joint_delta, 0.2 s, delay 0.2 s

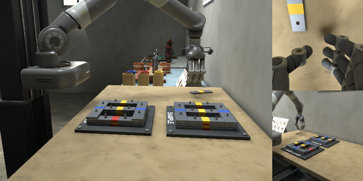R joints -29 46 -7 74 -14 71 76, 663 276 95, -1 0 -100, 26 -96 0, 21, tips 0 -23 176, 30 21 178, 0 21 178, -30 21 178. Torso joints 771. Base. Camera 529 -980 334, -12 96 -24, 99 12 -1

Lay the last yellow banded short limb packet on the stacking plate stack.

R485641499241457640462500t500500500i500500500m500500500r500500500 B500500500
